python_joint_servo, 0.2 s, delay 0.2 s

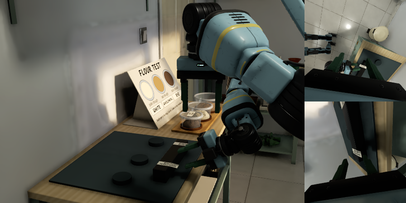R joints 132 3 -109 104 34 -96 26, 582 22 886, 89 -13 -43, -43 6 -90, 46. L joints 155 35 -88 81 -66 114 142, 517 218 1122, 0 0 -100, 100 0 0, 66. Torso joints 308. Base. Camera 450 1000 1370, 22 -93 -28, -97 -22 -3
right.servo_j([2.301, 0.053, -1.908, 1.818, 0.592, -1.672, 0.449])
right.gripper.move(0.046)
left.servo_j([2.712, 0.613, -1.529, 1.422, -1.149, 1.985, 2.481])
left.gripper.move(0.066)
torso.move(0.308)
base.move(0.000, 0.000, 0.000)

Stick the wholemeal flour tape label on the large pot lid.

right.servo_j([2.287, 0.056, -1.945, 1.744, 0.570, -1.592, 0.438])
left.servo_j([2.716, 0.612, -1.527, 1.419, -1.148, 1.988, 2.481])
torso.move(0.307)
